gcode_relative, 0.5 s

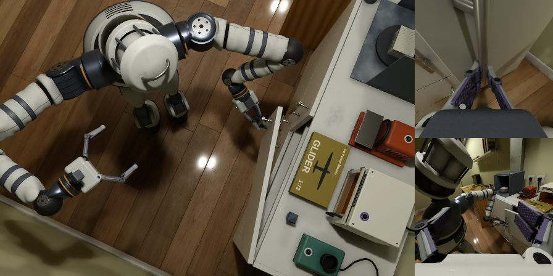R 323 -110 1121, -33 94 -7, 93 32 -17, 120. L 335 355 638, 82 24 -51, 28 -96 -1, 11. Camera 533 50 2098, -15 6 -99, 36 93 0

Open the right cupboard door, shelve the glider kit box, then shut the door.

T2 G91 G1 X-14.4 Y-25.9 Z-0.3 A-0.2 B-0.1 C-3.4 S7.3
